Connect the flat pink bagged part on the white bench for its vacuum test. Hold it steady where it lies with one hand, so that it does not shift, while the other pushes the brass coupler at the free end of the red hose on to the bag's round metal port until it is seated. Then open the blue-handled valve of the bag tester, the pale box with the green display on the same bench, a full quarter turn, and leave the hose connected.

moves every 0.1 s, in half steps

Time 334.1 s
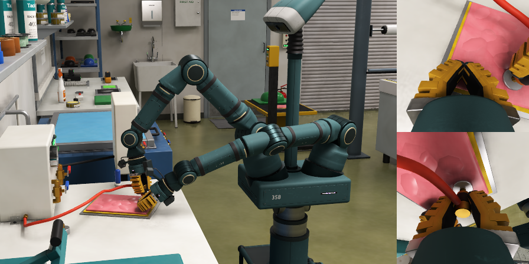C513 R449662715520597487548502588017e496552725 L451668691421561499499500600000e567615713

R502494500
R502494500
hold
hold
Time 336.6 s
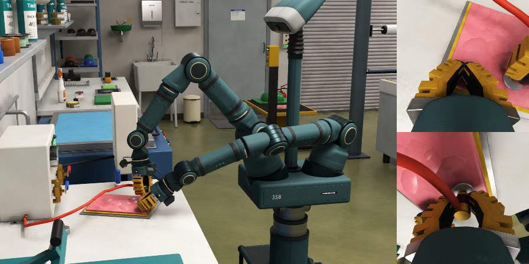C513 R450664715509599489541506591020e498550725 L451668691420561499499500600000e567615714

hold
hold
R502518500
R502512500
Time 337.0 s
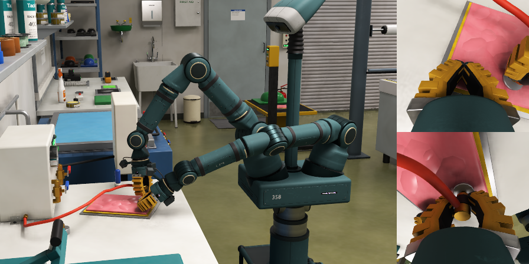C513 R450664715509599489541506591020e498550725 L451668691420561499499500600000e567615714

R500504500
R500498500
R500496500
R502494500
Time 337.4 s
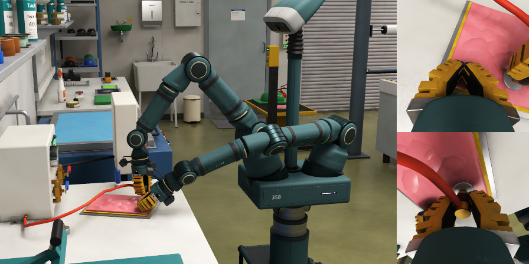C513 R450662715510599490541506591017e499549726 L451668690421561499499500600000e567615713

hold
hold
hold
R500500500
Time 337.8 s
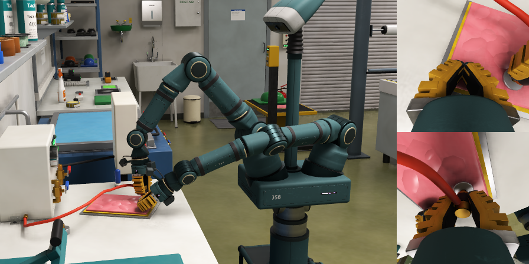C513 R450662715510599490541505591016e499549726 L451668690421561499499500600000e567614713

R500504500500500500540
hold
hold
hold
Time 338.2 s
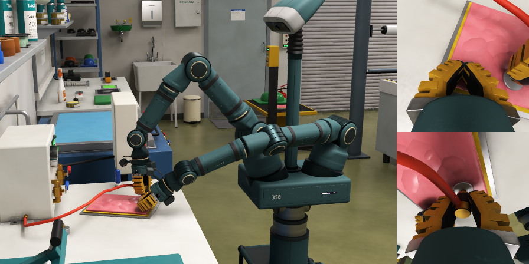C513 R450663715510599490541505591026e499549726 L451668690421561499499500600000e567615713

R500504500
hold
hold
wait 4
R496502498
